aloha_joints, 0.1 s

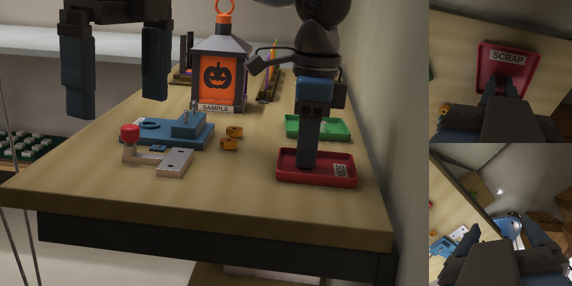R joints -16 26 81 0 -107 16, 570 -79 157, 0 0 -100, 0 -100 0, 94. L joints 4 40 32 0 -73 21, 632 251 23, -1 0 -100, 42 -91 0, 23. Torso joints 747. Camera 933 -463 280, -52 80 -31, 83 56 5
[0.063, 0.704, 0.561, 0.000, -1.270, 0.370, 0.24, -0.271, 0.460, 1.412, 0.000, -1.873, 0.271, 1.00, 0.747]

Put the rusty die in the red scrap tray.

[0.063, 0.703, 0.563, 0.000, -1.271, 0.370, 0.36, -0.271, 0.460, 1.412, 0.000, -1.873, 0.271, 1.00, 0.747]
